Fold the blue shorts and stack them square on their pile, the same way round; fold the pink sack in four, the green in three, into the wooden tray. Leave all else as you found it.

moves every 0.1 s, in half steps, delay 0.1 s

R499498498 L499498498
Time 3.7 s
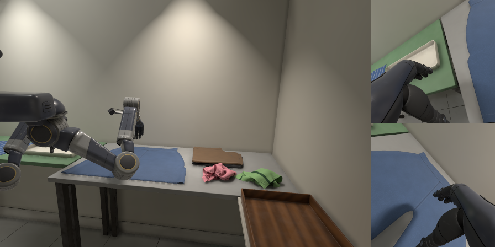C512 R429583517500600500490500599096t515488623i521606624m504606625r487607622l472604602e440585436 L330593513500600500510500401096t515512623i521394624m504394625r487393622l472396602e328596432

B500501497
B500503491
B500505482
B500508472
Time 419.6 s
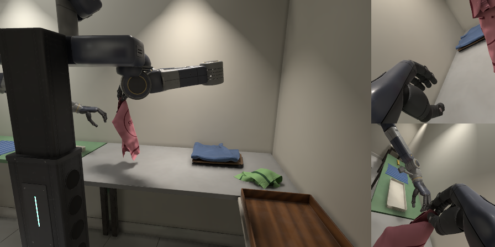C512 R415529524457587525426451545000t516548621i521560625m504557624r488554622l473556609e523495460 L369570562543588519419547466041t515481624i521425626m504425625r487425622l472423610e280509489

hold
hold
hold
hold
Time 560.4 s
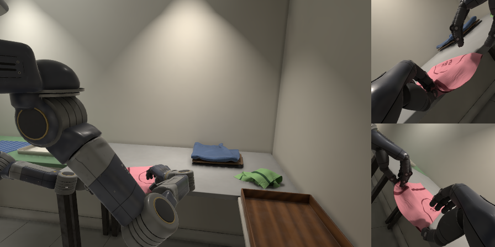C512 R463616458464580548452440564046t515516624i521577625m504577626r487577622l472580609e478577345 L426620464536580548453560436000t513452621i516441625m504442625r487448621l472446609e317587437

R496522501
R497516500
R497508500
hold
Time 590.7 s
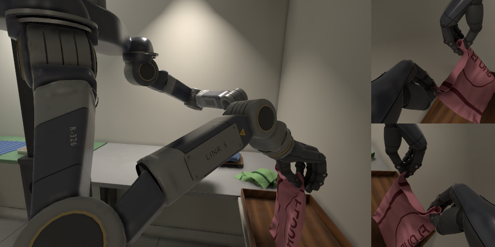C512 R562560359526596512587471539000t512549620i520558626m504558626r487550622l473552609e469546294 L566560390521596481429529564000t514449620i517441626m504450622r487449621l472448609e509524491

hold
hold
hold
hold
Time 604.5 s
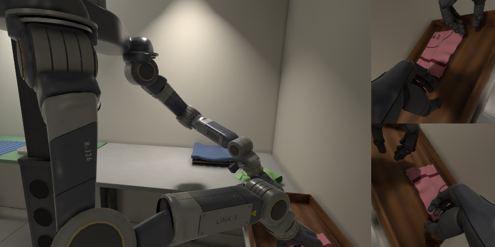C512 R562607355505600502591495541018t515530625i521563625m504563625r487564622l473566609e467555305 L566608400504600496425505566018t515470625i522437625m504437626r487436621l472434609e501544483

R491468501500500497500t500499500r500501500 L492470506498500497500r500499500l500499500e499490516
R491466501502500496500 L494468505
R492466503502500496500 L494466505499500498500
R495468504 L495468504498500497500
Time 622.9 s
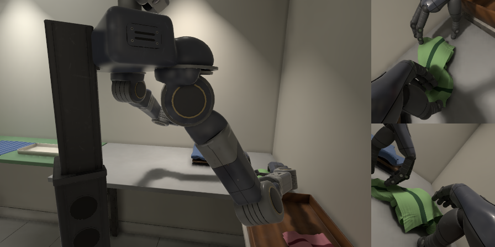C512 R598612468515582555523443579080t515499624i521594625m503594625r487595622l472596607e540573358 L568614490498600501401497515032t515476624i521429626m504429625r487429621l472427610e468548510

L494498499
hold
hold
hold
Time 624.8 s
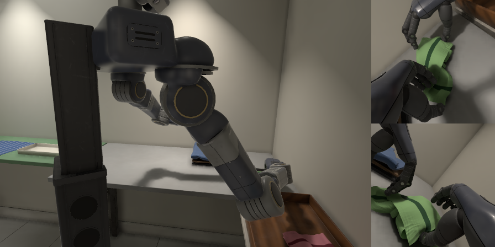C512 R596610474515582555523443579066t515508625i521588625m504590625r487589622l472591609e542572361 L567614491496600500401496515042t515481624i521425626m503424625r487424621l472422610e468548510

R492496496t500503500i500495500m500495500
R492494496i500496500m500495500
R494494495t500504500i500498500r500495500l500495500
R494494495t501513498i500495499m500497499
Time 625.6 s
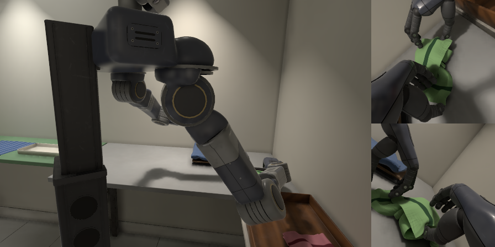C512 R594609473515582555523443579046t515518624i521577625m504579625r487578622l473580609e541573358 L567614491496600500401496515042t515481624i521425626m503424625r487424621l472422610e468548510

Rt500503500i500495500m500495500r500495500
R496500495m500495500l500498500
R495500494t500499501i500496500m500496500r500496500l500496500
R495500494i500497500m500495500
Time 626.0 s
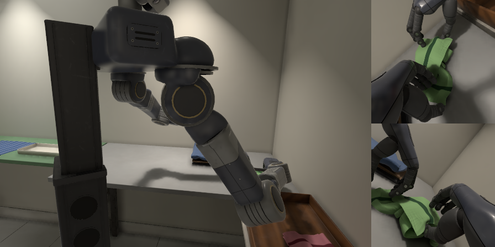C512 R593609472515582555522443579037t515522624i521572625m504575625r487573622l473575609e540573358 L567614491496600500401496515042t515481624i521425626m503424625r487424621l472422610e468548510

R498500494t500501500i500499500m500499500r500496500l500496500
Rt501511497i500494499m500497499r500496500l500496500
Rt502521494i500489497m500495498r500496500l500496500
Rm500495499
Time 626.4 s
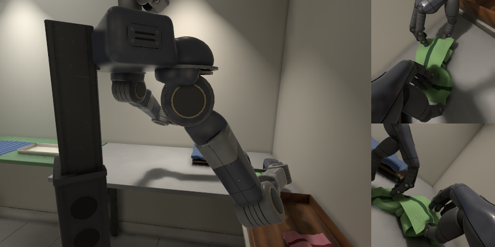C512 R593609471515582555523443579026t516529623i521568625m504572625r487569622l473571609e540573357 L567614491496600500401496515042t515481624i521425626m503424625r487424621l472422610e468548510

Rt500507499i500496500r500497500l500497500
Rt499497502i500500501r500497500l500497500
Rt499493503i500501501m500499501r500496500l500496500
Rt499494503i500501501
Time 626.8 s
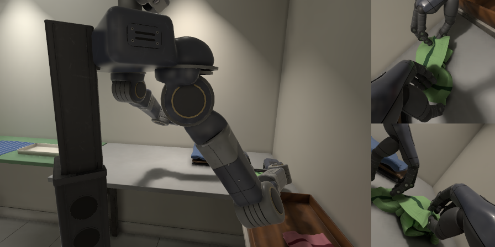C512 R593609471515582555523443579011t516539621i521561624m504568624r488565622l472567609e540573357 L567614491496600500401496515042t515481624i521425626m503424625r487424621l472422610e468548510

Rt500495502r500497500l500497500
Rm500499500
Rr500498500l500498500
Rt500498500
Rt500501500i500499500m500499500
Rt500503499i500498500m500498500
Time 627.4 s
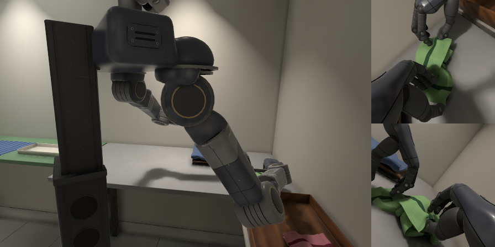C512 R593609471515582555523443579016t516533623i521562625m504566625r488560622l472562609e540573357 L567614491496600500401496515042t515481624i521425626m503424625r487424621l472422610e468548510

Rt500509498i500496499m500497500
Rt501517494i499491497m500495499r500499500l500499500
Rt503526489i499486495m500492498
Rt503524488i499486495m500492497r500498500l500498500
Rt503522488i500485494m500493497r500498500l500498500
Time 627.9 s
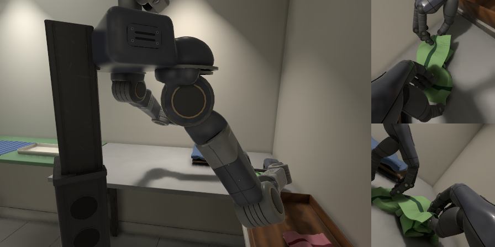C512 R593609471515582555523443579000t516546620i520557624m504560624r488560622l472561609e540573357 L567614491496600500401496515042t515481624i521425626m503424625r487424621l472422610e468548510

Ri500484494m500494498r500497500l500497500
Rt503521488i499483493r500497500
Rt503520489i498482493m500494498l500498500
R496498498t504520489r500498500l500498500
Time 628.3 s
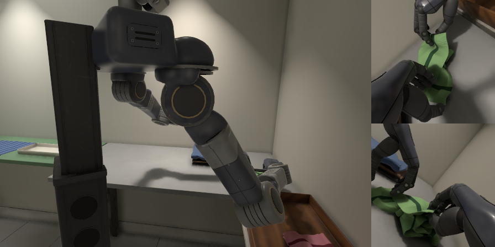C512 R593609471515582555523443579000t515549619i521557624m504558623r488556622l472558609e540573357 L567614491496600500401496515042t515481624i521425626m503424625r487424621l472422610e468548510

Ri498482492
Rt504520489i496481492m501493497r500498500l500498500
R499498498
hold
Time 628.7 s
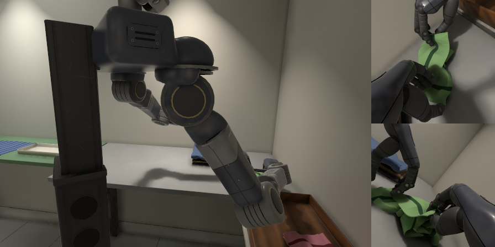C512 R593609471515582555523443579000t514551618i518558625m503557623r488554622l472556609e540573357 L567614491496600500401496515042t515481624i521425626m503424625r487424621l472422610e468548510

Ri503479492m501493498
Rr500499500
Rt505520489i502479491l500499500
Rt505521488i500478490m501492496r500499500
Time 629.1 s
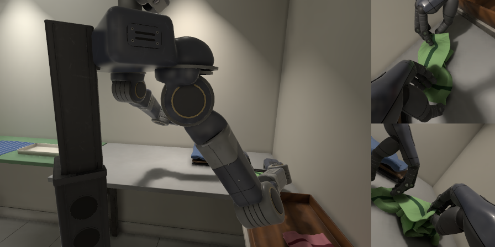C512 R593609471515582555523443579000t515550619i520558626m503557624r488553622l472556609e540573357 L567614491496600500401496515042t515481624i521425626m503424625r487424621l472422610e468548510

Rl501499500
hold
Rm502492497
R499494498499500498500
R500490500
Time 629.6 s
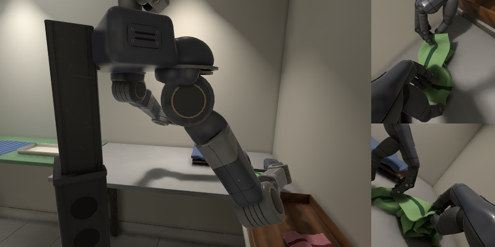C512 R593609471515582555523443579000t514550619i518558625m503556624r488552622l473554609e540573357 L567614491496600500401496515042t515481624i521425626m503424625r487424621l472422610e468548510

R501484502497500500500e522484496
R501482504496500501500
R505478504494500502500
R505476504494500502500
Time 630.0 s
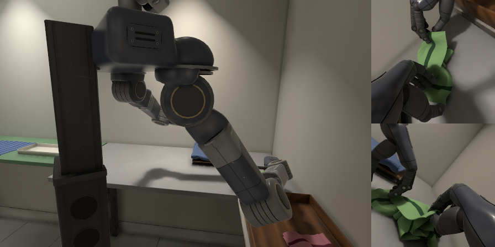C512 R594606472515583553523445580000t514550619i518557625m504556624r488552622l473554609e545569356 L567614491496600500401496515042t515481624i521425626m503424625r487424621l472422610e468548510

R506474505493500500500
R506476508493500500500
R507476510494500502500e531466509
R507478510494502502500
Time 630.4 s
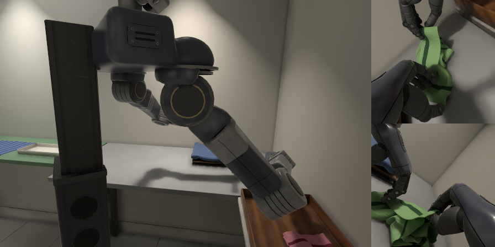C512 R596601474514586548523450583000t514550619i518557625m504556624r488552622l473554609e552562357 L567614491496600500401496515042t515481624i521425626m503424625r487424621l472422610e468548510

R508478511494504502500
R508478511494504502500
R508482511494502502500
R506484508496502501500
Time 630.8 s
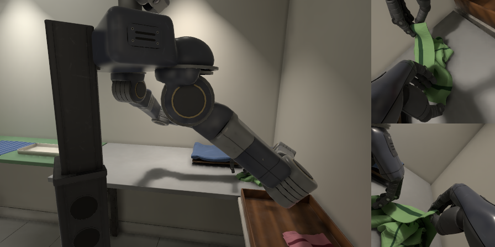C512 R598597476514589544526454585000t514550619i518558625m504556624r488552622l473554609e557557359 L567614491496600500401496515042t515481624i521425626m503424625r487424621l472422610e468548510

R505488506496502501500
R501492504
R498496501
hold
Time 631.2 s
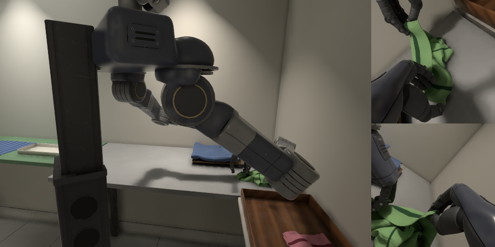C512 R599596478514590542527456585000t514550619i518558625m504556624r488552622l473554609e558555361 L567614491496600500401496515042t515481624i521425626m503424625r487424621l472422610e468548510

R499498498
hold
hold
L496502498
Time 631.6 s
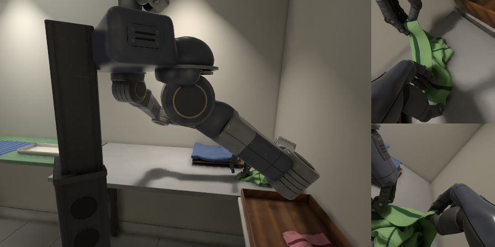C512 R599596478514590542527456585000t514550619i518558625m504556624r488552622l473554609e558555361 L567614491496600500401496515042t515481624i521425626m503424625r487424621l472422610e468548510

L495504496i500501500m501501500r500501500
L493504498502502499500
L494504499
L496506498
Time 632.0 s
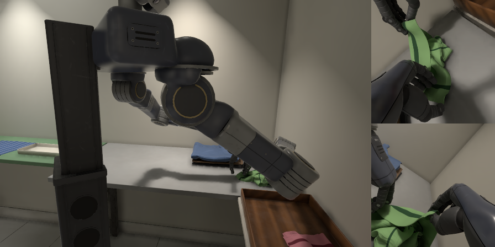C512 R599596478514590542527456585000t514550619i518558625m504556624r488552622l473554609e558555361 L566615490497600501401497516041t515481624i521425626m504425625r487425621l472422610e467548510

L499508498
L499508498
L499506498
hold
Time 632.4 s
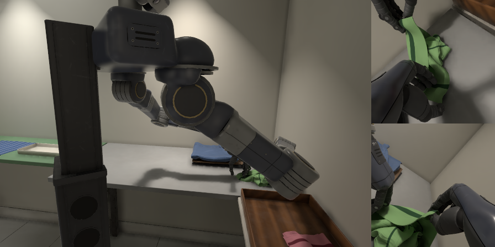C512 R599596478514590542527456585000t514550619i518558625m504556624r488552622l473554609e558555361 L566617490497600501401497516041t515481624i521425626m504425625r487425621l472422610e467549509

L497500500
hold
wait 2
L499504498
L499512498
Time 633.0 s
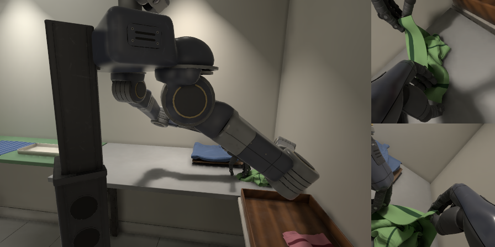C512 R599596478514590542527456585000t514550619i518558625m504556624r488552622l473554609e558555361 L566618490497600501401497516041t515481624i521425626m504425625r487425621l472422610e467550509

L499516498
L496516498
Li500498500m499499500
L494512499m499498500
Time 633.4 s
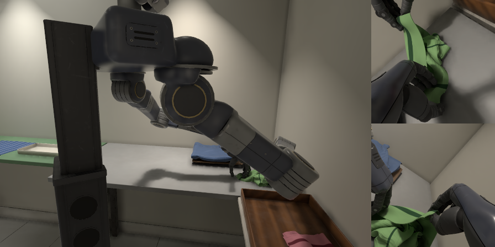C512 R599595477514590542527456585000t514550619i518558625m504556624r488552622l473554609e558555361 L567619490499600501401498516040t515481624i521427625m504426625r487425621l472422610e467551509

L494510499501500504500
Li500497501m500498501
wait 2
Li500497501m500498501
Li500497501
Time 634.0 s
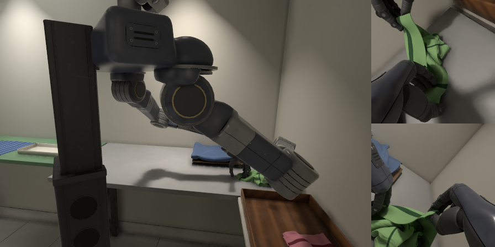C512 R599596477514590542527456585000t514550619i518558625m504556624r488552622l473554609e558555361 L566619490498600501401498516041t515481624i521426625m504425625r487425621l472422610e467551509

Li501496501
hold
L497510500i500498500m500499500r500503500l501503500
L499508498t501495500i500502500m500501500r500506500l501507500
Lt500497500i500502500m500503500r500503500l500501500
L499506498t501493499i500503500m500501500r500504500l500504500
L499506498t501482496i500509499m500505499r500503500l500504500
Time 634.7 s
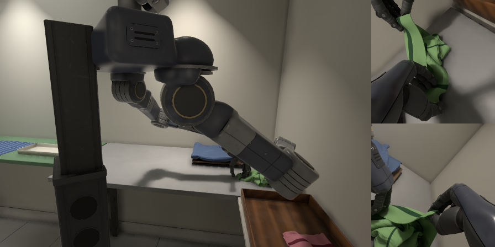C512 R599596478514590542527456585000t514550619i518558625m504556624r488552622l473554609e558555361 L567619490498600501401498516034t515477624i521429625m504428625r487430621l472426610e467550509

L499506498t503472491i500515497m500508498r500503500
L499506498t503471489i499517496m500510498r500503500l500504500
Lt502484494m500508499r500505500l500505500
L499504498t500497500i500506499r500506500l500506500
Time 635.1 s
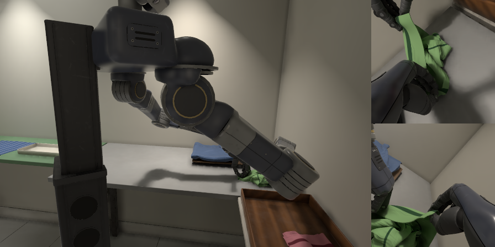C512 R599596478514590542527456585000t514550619i518558625m504556624r488552622l473554609e558555361 L568619490497600501401497516000t517450616i520442623m504438623r487434621l472433610e468550508

L502504499t499503503i500504500r500506500l500506500
L502504499t499505503i500502500m500501501r500505500l500505500
Lt499506504i500500501r500504500
L502506499t500506503i500499501m500500501r500503500l500502499
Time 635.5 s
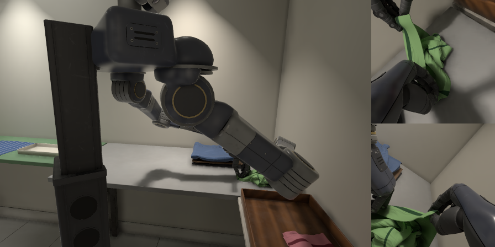C512 R599596478514590542527456585000t514550619i518558625m504556624r488552622l473554609e558555361 L568619490497600501401497516000t516455620i520444623m504441623r487441622l472439610e469550508

L502506499t500504502r500503500l500502500
L502506499t500500501i500499501m500500501l500502500
L502506499t500499500
L502506499t501496499i500500501m500500501r500501500
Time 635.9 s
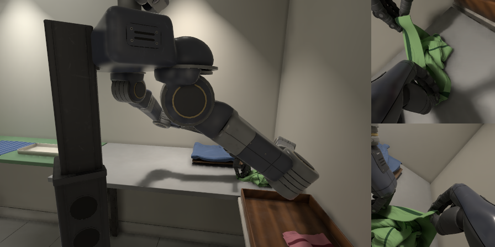C512 R599596477514590542527456585000t514550619i518558625m504556624r488552622l473554609e558555361 L569619490497600501401497516000t516459622i520447623m504443623r487444621l472442609e470550508

L500508497t501489496i500504499m500502500r500502500l500502500
L500506497t502486494i500505498m500503499
L500506497t503481491i500507497m500504499
L503506498t504479489i499510496m500505498r500501500l500501500
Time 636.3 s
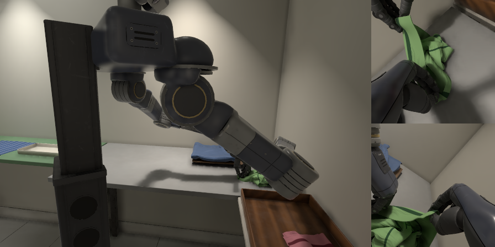C512 R599596478514590542527456585000t514550619i518558625m504556624r488552622l473554609e558555361 L570619490497600501401497516000t515455621i521448622m504446622r487446621l472444609e471550507

Lt505476487i499512495m500505498
L500508497t505476487i499513495r500501500l500501500
Lt506476487m501504499l500501500
L499506498t506476487i499514494m501504499r500501500l500502500
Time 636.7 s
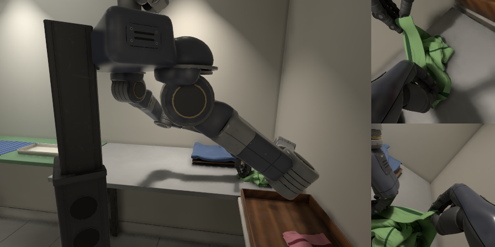C512 R599595477514590542527456585000t514550619i518558625m504556624r488552622l473554609e558555361 L571619490497600501401497516000t513453620i520449623m504448622r487447621l472445609e472550507

Lr500501500
L497508500t507475486m500506497
Li503515493m500506497r500501500
Ll501501500
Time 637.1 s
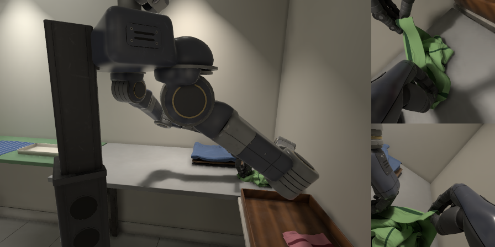C512 R599596477514590542527456585000t514550619i518558625m504556624r488552622l473554609e558555361 L571619490497600501401497516000t513452620i520448624m504447623r487448621l472446609e472550507

Li500516493
Lt504481489i495510496m501506498r500501500l500501500
Lt504487493i497510496
Lt502514509i501496504m501500503r500504501l500504500
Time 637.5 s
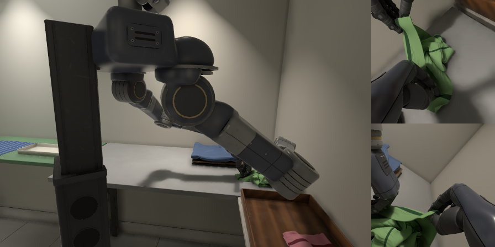C512 R599596477514590542527456585000t514550619i518558625m504556624r488552622l473554609e558555361 L571620490497600501401497516000t513442616i520454622m503448623r487449621l472447609e472550507

L499500498500500500500m501501503
Lt502513507i501499502m501502502
L496506498t502510505i500503499m501505500
hold
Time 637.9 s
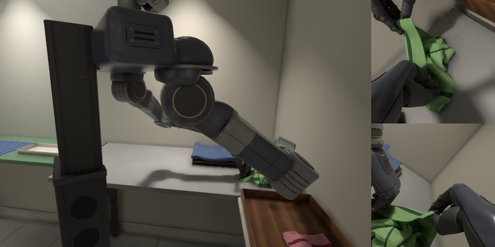C512 R599596478514590542527456585000t514550619i518558625m504556624r488552622l473554609e558555361 L571619490498600501401497516000t514445620i522450625m503451626r487453622l472451609e472550507

Li499503499
L499498498500500500500t501508504m501501499
Lt502498499i498508497m501505498
Lt504485491i497516493m501510495
L497500500t505478485i496521490m501512494
Lt506479486i497520490m502512494
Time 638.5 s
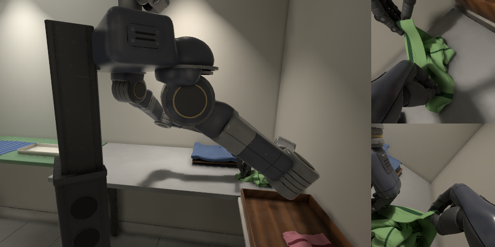C512 R599596478514590542527456585000t514550619i518558625m504556624r488552622l473554609e558555361 L571619490498600501401497516000t513443619i522451625m502451626r487453622l473451609e472550507

hold
hold
hold
hold
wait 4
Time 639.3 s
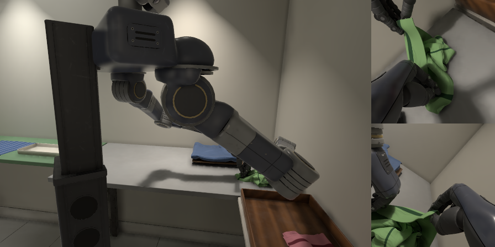C512 R599596478514590542527456585000t514550619i518558625m504556624r488552622l473554609e558555361 L571619490498600501401497516000t514442618i522452625m504452625r487453622l473451609e472550507

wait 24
L498494497t505483490i498516492m501510495
L496488498t504487492i498514493m501508495
L496480501t503494497i498509496m500505497r500497500l500498500
R497496500 L496476501t502508503i499501499m500498499r500494500l500496500
R497494500 L494474499t501521506i500492501m500491500r500490500l499490501
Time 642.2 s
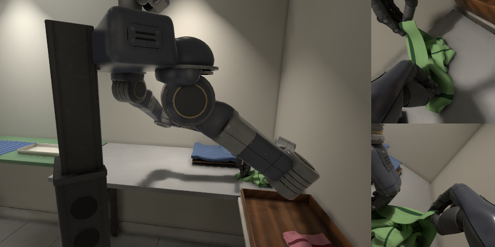C512 R599596478514590542527456585000t514550619i518558625m504556624r488552622l473554609e558555361 L571616490498600501401497516000t513442619i521451625m503452625r487452622l473450609e471549508

R497492500 L492476499500498500500t502518506i500494501m500494500r500494500l500494500
R497490500 L490480500500494500500t502524506i500489501m500490501r500492500l500494499
R498488501 L487484499499488498500t501521507i500492502m500493502r500497500
R499484506498500501500 L486486501499482498500t500527506i502486503m500490501r500493500l500493500
